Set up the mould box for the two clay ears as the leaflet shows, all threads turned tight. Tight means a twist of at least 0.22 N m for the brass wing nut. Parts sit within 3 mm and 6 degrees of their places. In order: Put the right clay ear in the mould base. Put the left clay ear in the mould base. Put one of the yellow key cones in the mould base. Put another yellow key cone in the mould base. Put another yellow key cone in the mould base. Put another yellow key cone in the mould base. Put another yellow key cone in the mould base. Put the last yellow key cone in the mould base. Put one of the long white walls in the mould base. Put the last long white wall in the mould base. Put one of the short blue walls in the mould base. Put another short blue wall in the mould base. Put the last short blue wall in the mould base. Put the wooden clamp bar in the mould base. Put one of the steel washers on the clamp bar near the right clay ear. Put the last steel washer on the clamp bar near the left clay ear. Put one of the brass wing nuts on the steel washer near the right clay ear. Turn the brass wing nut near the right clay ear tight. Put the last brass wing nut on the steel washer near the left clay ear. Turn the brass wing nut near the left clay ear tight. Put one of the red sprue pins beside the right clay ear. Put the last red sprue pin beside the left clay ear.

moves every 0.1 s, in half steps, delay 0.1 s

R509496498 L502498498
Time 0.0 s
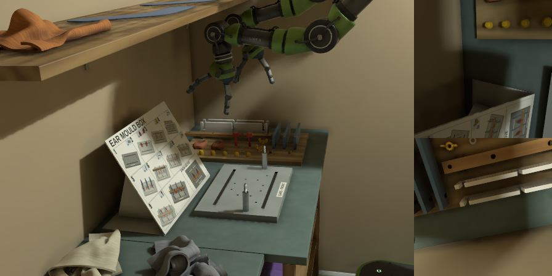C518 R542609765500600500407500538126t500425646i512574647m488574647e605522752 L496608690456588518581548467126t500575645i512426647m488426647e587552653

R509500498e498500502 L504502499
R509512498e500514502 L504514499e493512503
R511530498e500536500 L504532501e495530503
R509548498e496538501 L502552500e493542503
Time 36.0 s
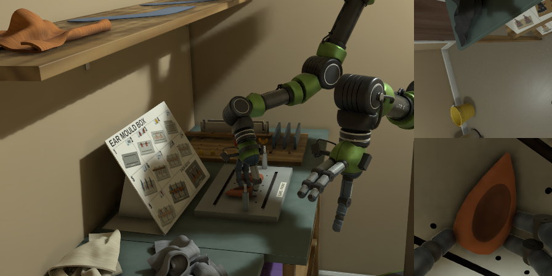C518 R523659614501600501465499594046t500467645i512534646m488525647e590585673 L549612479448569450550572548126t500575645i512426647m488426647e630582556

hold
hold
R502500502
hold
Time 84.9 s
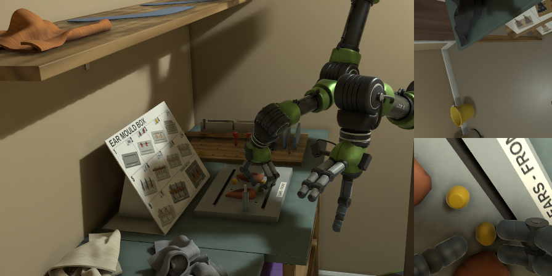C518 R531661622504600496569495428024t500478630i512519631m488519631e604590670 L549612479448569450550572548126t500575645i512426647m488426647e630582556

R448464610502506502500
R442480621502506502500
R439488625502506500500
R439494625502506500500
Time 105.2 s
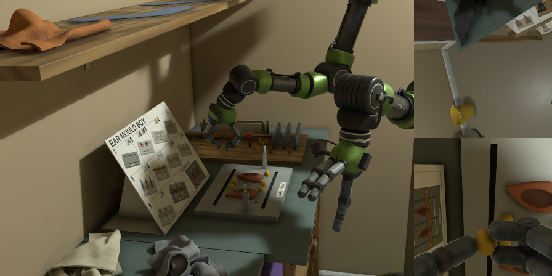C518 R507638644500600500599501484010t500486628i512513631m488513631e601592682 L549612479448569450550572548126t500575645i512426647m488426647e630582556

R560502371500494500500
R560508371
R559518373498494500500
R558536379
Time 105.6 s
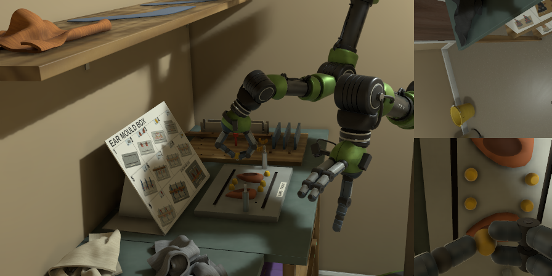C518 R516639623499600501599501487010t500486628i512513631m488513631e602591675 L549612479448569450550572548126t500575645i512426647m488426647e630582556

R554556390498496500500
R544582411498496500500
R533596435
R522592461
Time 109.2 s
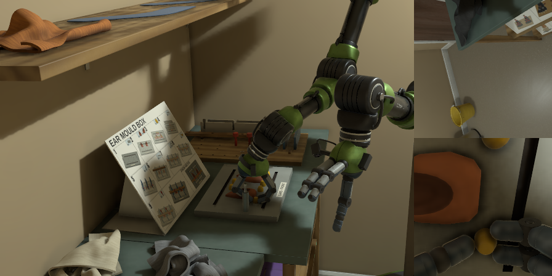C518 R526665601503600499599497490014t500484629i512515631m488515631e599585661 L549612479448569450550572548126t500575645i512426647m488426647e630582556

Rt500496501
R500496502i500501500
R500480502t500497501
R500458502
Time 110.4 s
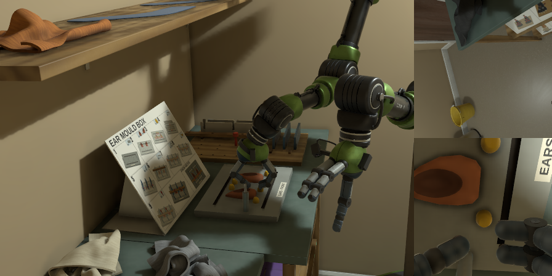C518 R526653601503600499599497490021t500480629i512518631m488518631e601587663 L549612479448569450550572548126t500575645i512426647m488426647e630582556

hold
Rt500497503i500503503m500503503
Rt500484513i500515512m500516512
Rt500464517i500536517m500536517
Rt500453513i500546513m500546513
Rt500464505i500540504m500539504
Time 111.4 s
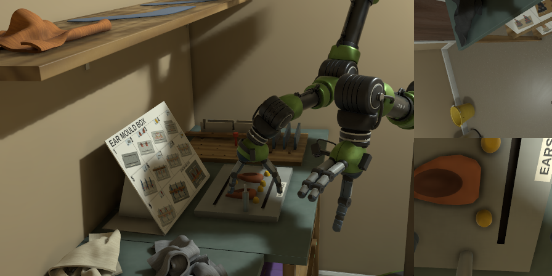C518 R526653601503600499599497490126t500428647i512573647m488572647e601587663 L549612479448569450550572548126t500575645i512426647m488426647e630582556

R501486506t500509500i500492500m500491500
R502466509500502500500t500511500i500488500m500488500
R501442529500508500500t500511500i500489500m500489500
R500424553500516498500t500510499i500490499m500489499
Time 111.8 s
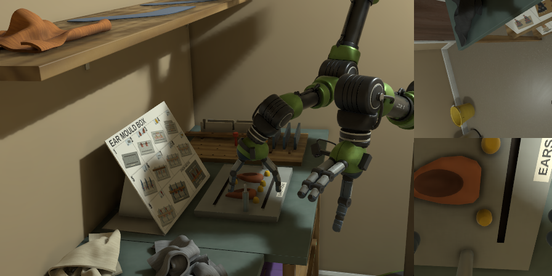C518 R526652601503600499599497490115t500433646i512566647m488565647e601587663 L549612479448569450550572548126t500575645i512426647m488426647e630582556

R500426584498524498500t500510499i500489499m500489499
R498436606499530496500t500510500i500489500m500489500
R499456622499534496500t500511500i500488500m500488500
R497472630501536496500t500512500i500487500m500487500
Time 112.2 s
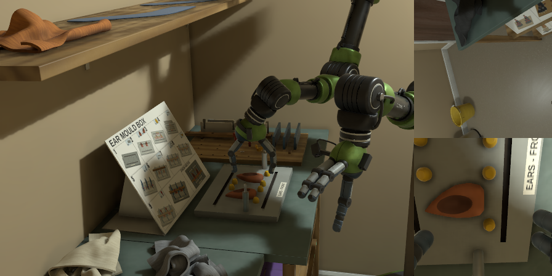C518 R526641610503600498598497481093t500444646i512554646m488553646e604590670 L549612479448569450550572548126t500575645i512426647m488426647e630582556

R498484634501538496500t500511500i500488500m500488500
R498492636501538496500t500511500i500488500m500488500
R498496636499538496500t500512500i500488500m500488500
R500500636499538496500t500512500i500488500m500488500
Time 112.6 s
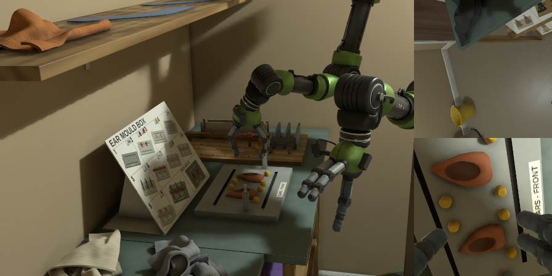C518 R525636634505600497591494459062t500459646i512538647m488538647e608594679 L549612479448569450550572548126t500575645i512426647m488426647e630582556

R500500635499538496500t500512500i500488500m500488500
R498500634499538496500t500513500i500488500m500488500
R498500634499538496500t500512500i500489500m500490500
R498500634498538498500t500504499i500497500m500497500
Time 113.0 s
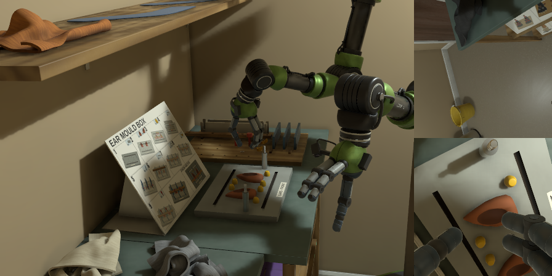C518 R525636656506600494580491440033t500474646i512524647m488524647e611596687 L549612479448569450550572548126t500575645i512426647m488426647e630582556

R498498634498538498500t500504500i500497500m500497500
R498498634498538498500t500503499
R500498635498538498500t500507498i500495499m500496499
R498500634498538498500t500502500i500498500m500499500
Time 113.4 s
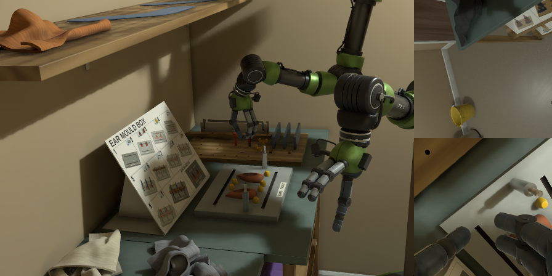C518 R524636678507599491564489424021t500481645i512519647m488518647e614597692 L549612479448569450550572548126t500575645i512426647m488426647e630582556

R498500634498538498500t500503499i500497499m500497499
R498500634498538498500t500499501i500499500m500499500
R500498635498538498500t500498500i500501500m500500501
R500498635498538498500t500498501i500501501m500501501
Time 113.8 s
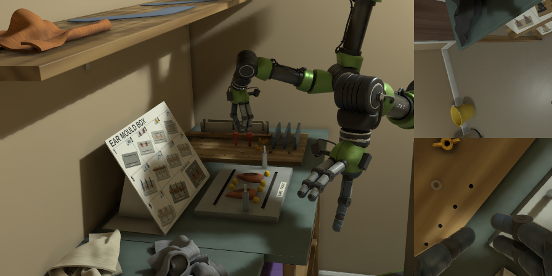C518 R524636700506599487546486412014t500484645i512516646m488516646e613597696 L549612479448569450550572548126t500575645i512426647m488426647e630582556

R500498635498538498500
R498500634498538498500
R498500634498538500500
R498500634498538500500
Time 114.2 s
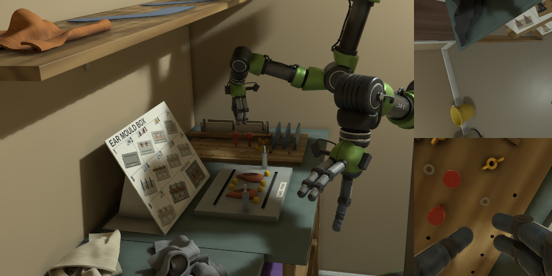C518 R523636722504599484526484405018t500482645i512517647m488517647e610596701 L549612479448569450550572548126t500575645i512426647m488426647e630582556

R500500635498538500500
R500500635498538500500
R501502633498538500500
R499508632498538502500
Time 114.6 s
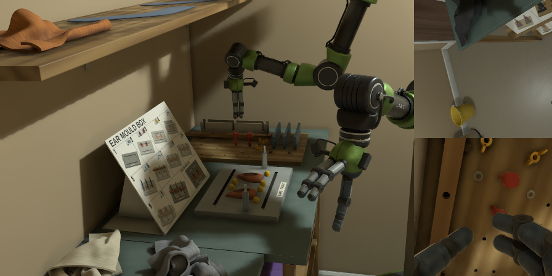C518 R523637744501598482504482402018t500482645i512517647m488517647e603594708 L549612479448569450550572548126t500575645i512426647m488426647e630582556

R500518628498538502500
R501532622498536502500
R503542598498528500500
R503550568500518500500
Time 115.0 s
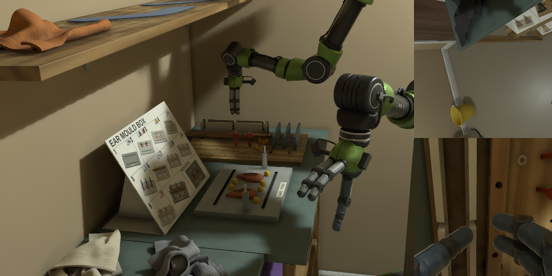C518 R522639766496598480483480404018t500482645i512517647m488517647e597590718 L549612479448569450550572548126t500575645i512426647m488426647e630582556

R503542535500510500500
hold
hold
hold
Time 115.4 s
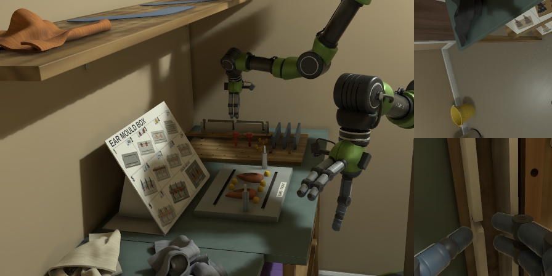C518 R522647774495598479475479406018t500482645i512517647m488517647e594587723 L549612479448569450550572548126t500575645i512426647m488426647e630582556

hold
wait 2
R500498498
hold
hold
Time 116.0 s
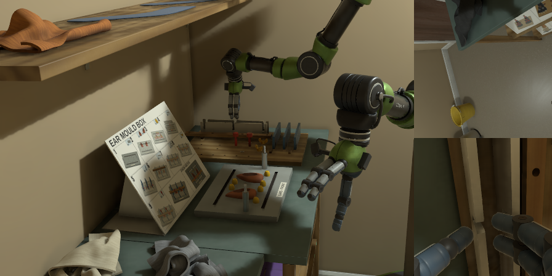C518 R522647774495598480475479406018t500482645i512517647m488517647e594587723 L549612479448569450550572548126t500575645i512426647m488426647e630582556

R502498498
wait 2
R502500500
R502504500
R502508500502500500500
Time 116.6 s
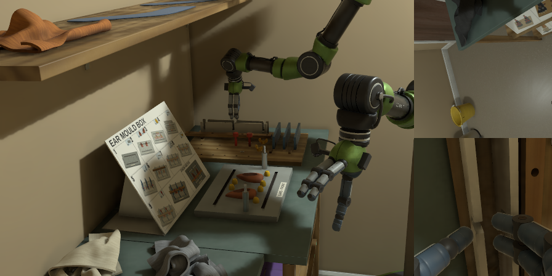C518 R522647774495598480475479406018t500482645i512517647m488517647e594587723 L549612479448569450550572548126t500575645i512426647m488426647e630582556

R502512500
R502512498
R502512498
R502512498
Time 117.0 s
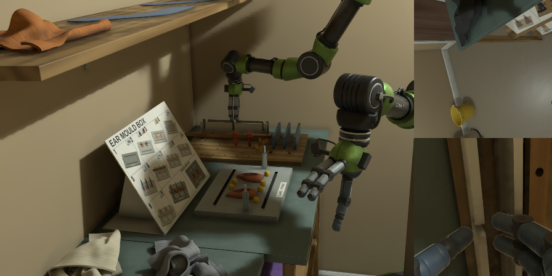C518 R522649774495598481475480405018t500482645i512517647m488517647e594587722 L549612479448569450550572548126t500575645i512426647m488426647e630582556

R502512500
R502512500
R502512500
R502512500
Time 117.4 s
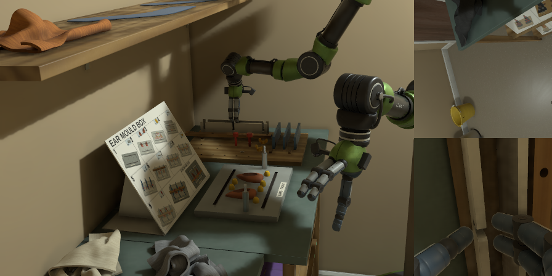C518 R522651774495598481475480405018t500482645i512517647m488517647e594587722 L549612479448569450550572548126t500575645i512426647m488426647e630582556

R502512500
R502510500
hold
hold
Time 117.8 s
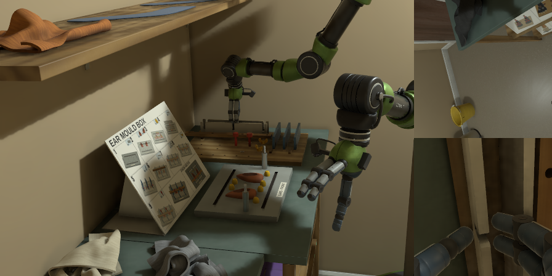C518 R522653774495598481475480405018t500482645i512517647m488517647e594587723 L549612479448569450550572548126t500575645i512426647m488426647e630582556

hold
Rt500501500i500498500m500498500
Rt500505500i500494500m500494500
hold
Rt500505500i500494500m500494500
Rt500505500i500494500m500494500
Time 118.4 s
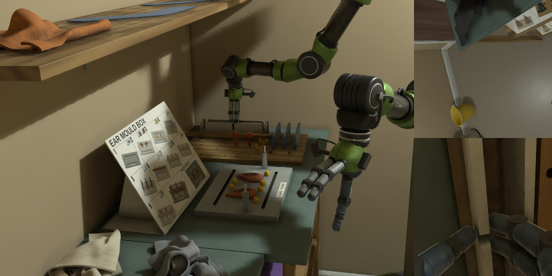C518 R522654774495598481475480405009t500486646i512512647m488512647e594587723 L549612479448569450550572548126t500575645i512426647m488426647e630582556

Rt500505500i500494500m500494500
Rt500505498i500495498m500495498
Rt500515492i500488494m500488494
Rt500524485i500481489m500481489
Rt500526485i500479489m500480489
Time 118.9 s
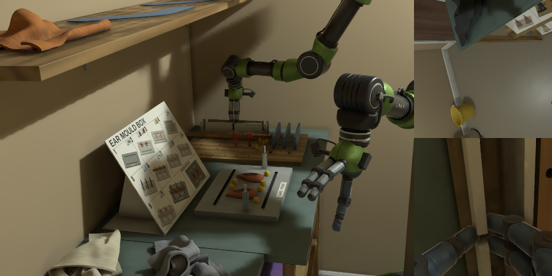C518 R522654774495598481475480405003t500489646i512509647m488509647e594587723 L549612479448569450550572548126t500575645i512426647m488426647e630582556

R502494500i500479489m500479489
R502488498
R502482498
R502470498
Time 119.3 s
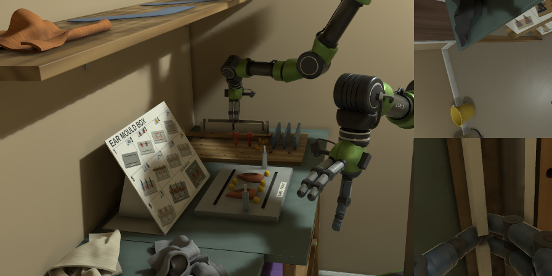C518 R522653774495598481475480405001t500490644i512508647m488508646e594587722 L549612479448569450550572548126t500575645i512426647m488426647e630582556

R502452498
R500424490500498500500
R499400475500492500500
R495392450500484500500
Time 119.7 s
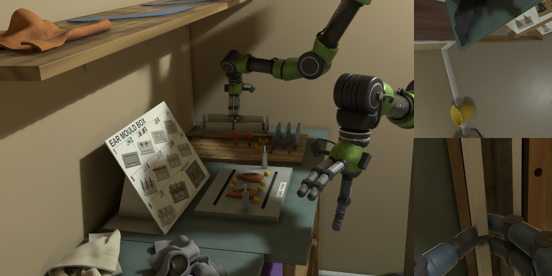C518 R522648774495598481475480405001t500490644i512508647m488508646e594587722 L549612479448569450550572548126t500575645i512426647m488426647e630582556

R493398423498476500500
R491416398498468500500
R488438382498462500500
R486460371498458500500
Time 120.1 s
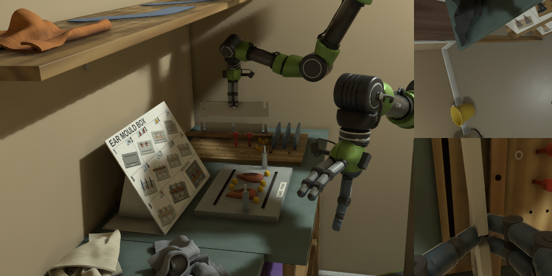C518 R521630763497598480486480403001t500490644i512508647m488508646e595589718 L549612479448569450550572548126t500575645i512426647m488426647e630582556

R485476367498456500500
R486488365498456500500
R486494365500456500500
R486498363500456500500
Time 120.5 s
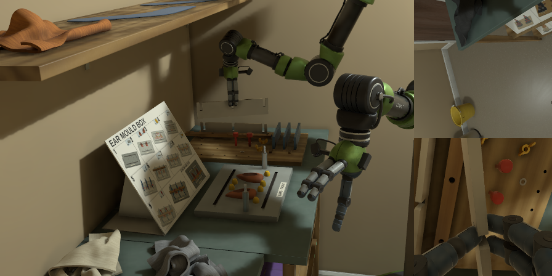C518 R518625742502598480510480403001t500490644i512508647m488508646e598592709 L549612479448569450550572548126t500575645i512426647m488426647e630582556

R486498363500456500500
R486498363498456500500
R486498363498458500500
R484498362498458502500
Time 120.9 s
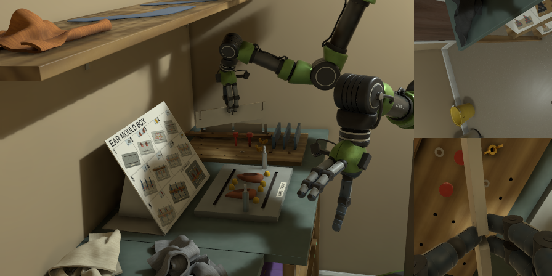C518 R516625719507598482534480408001t500490644i512508647m488508646e600593702 L549612479448569450550572548126t500575645i512426647m488426647e630582556

R484498364498456502500
R486498365498456500500
R486496365498456500500
R486498363498456500500
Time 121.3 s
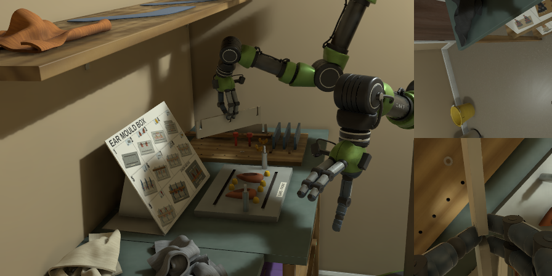C518 R513625696512598484556480420001t500490644i512508647m488508646e599593696 L549612479448569450550572548126t500575645i512426647m488426647e630582556

R486498363498456500500
R486498363498456500500
R486498365500458502500
R486506365500458502500
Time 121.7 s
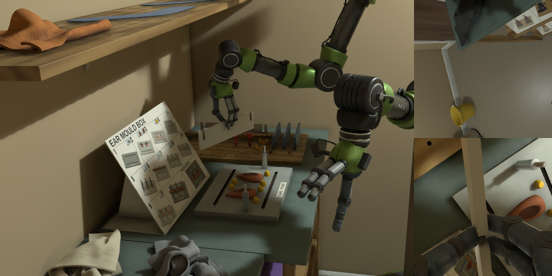C518 R510625673516598487574479436001t500490644i512508647m488508646e595591689 L549612479448569450550572548126t500575645i512426647m488426647e630582556

R486514365498458502500
R486530371498458500500
R487546377498460500500
R490568396498466502500
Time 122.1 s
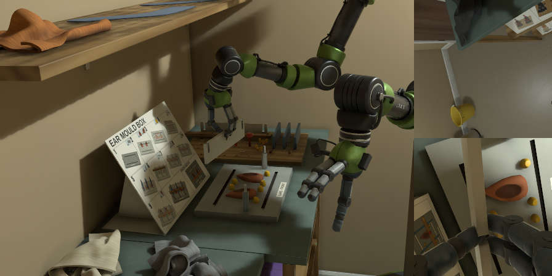C518 R507627650519598491587479456001t500490644i512508647m488508646e591587680 L549612479448569450550572548126t500575645i512426647m488426647e630582556

R491588419498474502500t500523487
R496594448498484502500
R499582475
R502556492
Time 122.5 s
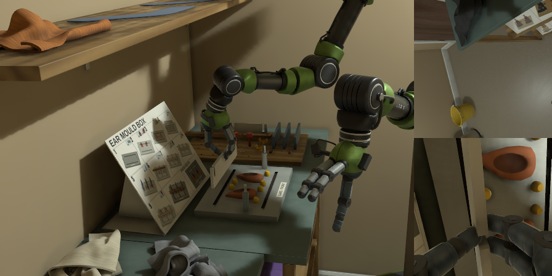C518 R506638636520598494593479471001t500490644i512508646m488508646e588584674 L549612479448569450550572548126t500575645i512426647m488426647e630582556

hold
R502510502500500502500
hold
hold
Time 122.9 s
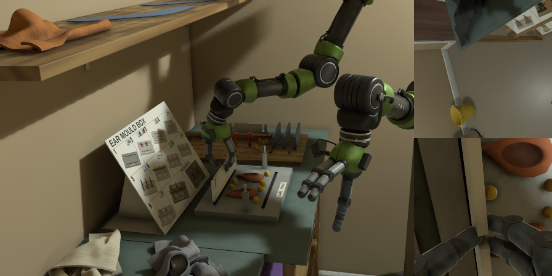C518 R505648634520598494594479473001t500490644i512508646m488508646e587584673 L549612479448569450550572548126t500575645i512426647m488426647e630582556

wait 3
R501496504
R501496506
hold
hold
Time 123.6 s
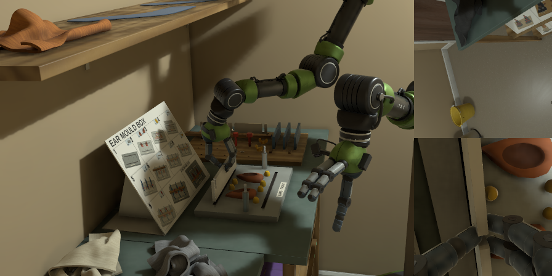C518 R505648634520598494594480473001t500490644i512508646m488508646e588584673 L549612479448569450550572548126t500575645i512426647m488426647e630582556

hold
hold
R502500502502500500500
R502502500504498501500
R502504500t500523488i500478489m500479489
